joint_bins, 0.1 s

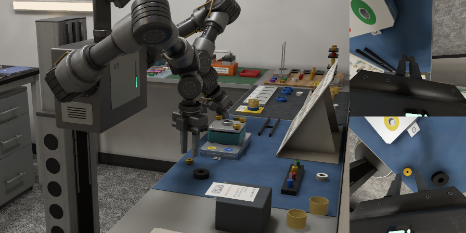R joints 125 15 -124 126 -52 15 -52, 417 -135 43, -1 0 -100, 92 -39 -1, 35. L joints 124 4 -130 136 -74 2 -89, 422 248 39, 24 47 -85, -89 46 0, 10. Torso joints 576. Base. Camera 908 -1486 566, -36 89 -28, 93 37 0

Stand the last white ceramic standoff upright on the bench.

128 128 128 128 128 128 128 80 126 123 123 128 131 124 130 17 128 128 128 128
